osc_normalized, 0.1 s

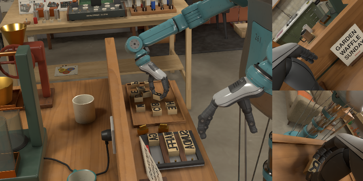R 343 -404 43, -1 0 -100, -58 82 0, 31, tips 15 24 124, 21 69 125, 4 70 125. L 416 341 312, 0 0 -100, -97 26 0, 96, tips 15 12 123, 21 -106 124, 4 -106 125. Base. Camera 834 1122 853, -23 -87 -44, -96 28 -5

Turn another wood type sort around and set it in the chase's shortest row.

[0.014, 0.032, 0.041, -0.013, -0.008, -0.063, 0.67, 0.000, 0.000, 0.000, 0.000, 0.000, 0.000, 0.000, 0.000, 0.000, 0.000, 0.000, 0.000, 0.000, 0.000, 0.000, -1.00, 0.000, 0.000, 0.000, 0.000, 0.000, 0.000, 0.000, 0.000, 0.000, 0.000, 0.000, 0.000]
